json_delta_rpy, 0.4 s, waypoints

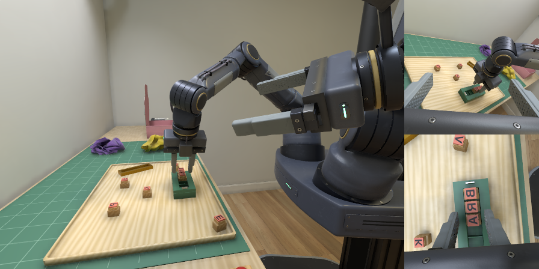R 502 95 68, 14 -33 -93, -97 -25 -6, 37. L 346 339 268, 82 -53 -23, -40 -81 44, 110. Camera 405 641 285, 7 -98 -21, -100 -7 0

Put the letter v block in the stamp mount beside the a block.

{"right": {"position": {"x": 26.4, "y": -58.3, "z": 12.0}, "rotation": {"roll": 22.5, "pitch": -12.1, "yaw": -7.4}}, "left": {"position": {"x": -0.1, "y": -0.4, "z": 0.1}, "rotation": {"roll": 0.1, "pitch": -0.1, "yaw": 0.0}}}
